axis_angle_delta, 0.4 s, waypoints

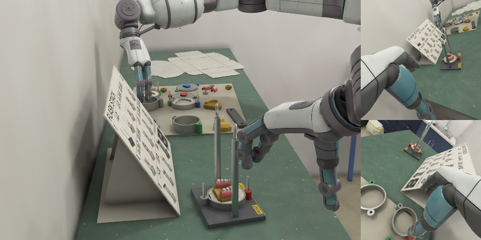R 808 -319 155, 0 0 -100, -15 99 0, 102, tips 21 -4 153, 29 119 155, 6 119 155. L 551 501 262, 3 -23 -97, -66 73 -19, 119, tips 22 14 152, 30 -130 154, 6 -130 154. Base. Camera 735 1163 620, -3 -93 -36, -100 4 -4

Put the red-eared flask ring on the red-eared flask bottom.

right position: 0.8 -1.4 -5.5; rotation: -0.07 -0.29 -0.95 1.9; thumb: 0.0 0.0 0.0; index: 0.0 0.0 0.0; middle: 0.0 0.0 0.0
left position: 0.1 0.0 -0.1; rotation: 0.60 0.32 0.73 0.3
base: 0.0 0.0 0.0
